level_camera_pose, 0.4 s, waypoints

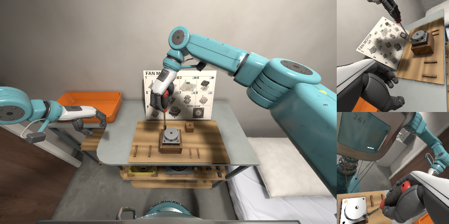R -18 306 317, 3 100 -3, -72 0 -69, 18, tips 15 29 123, 23 62 125, 6 61 123. L -287 373 255, 1 100 -1, -64 0 -76, 31, tips 15 -24 124, 24 -70 125, 6 -70 125. Base. Head 0 47. Camera 575, 0 73 68, 100 0 0
R496576329503600497428500431018t500500500i500500500m500500500 L428593314501600499436500424031t500500500i500500500m500500500 B500500500 E500500

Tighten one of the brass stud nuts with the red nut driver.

R496576329504600498435501424003t501513496i499493498m500495498 L429593314501600499436500424031t499500500 B501500500 E501500
